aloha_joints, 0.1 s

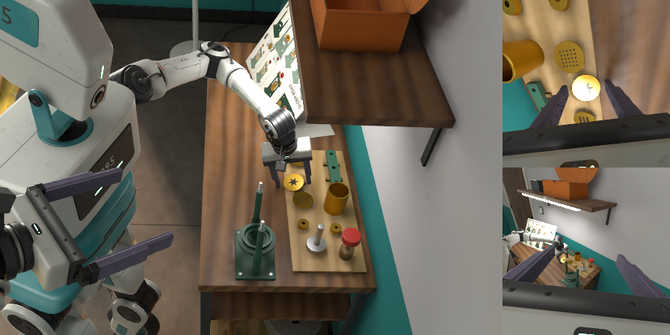R joints 72 55 4 122 -64 86 19, 330 -170 535, 46 85 -27, 87 -49 -7, 128. L joints 40 71 -46 113 -122 90 -31, 435 427 32, 18 22 -96, -90 -36 -26, 76. Torso joints 394. Base. Camera 624 -578 1154, -21 65 -73, 93 37 7
[0.695, 1.239, -0.808, 1.973, -2.128, 1.575, -0.546, 0.59, 1.264, 0.960, 0.068, 2.134, -1.123, 1.509, 0.339, 1.00, 0.394, 0.000, 0.000, 0.000]

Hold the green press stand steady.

[0.695, 1.239, -0.808, 1.972, -2.128, 1.575, -0.547, 0.55, 1.264, 0.960, 0.068, 2.134, -1.123, 1.509, 0.339, 1.00, 0.394, 0.000, 0.000, 0.000]
